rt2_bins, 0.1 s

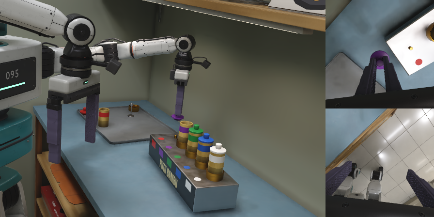R 424 -121 261, 0 0 -100, 0 -100 0, 128. L 421 590 160, 0 1 -100, 26 -97 -1, 16. Base. Camera 911 -870 637, -34 89 -29, 92 38 9

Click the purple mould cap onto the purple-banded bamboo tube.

0 128 128 128 128 128 128 0 136 114 138 128 128 128 254 128 128 128
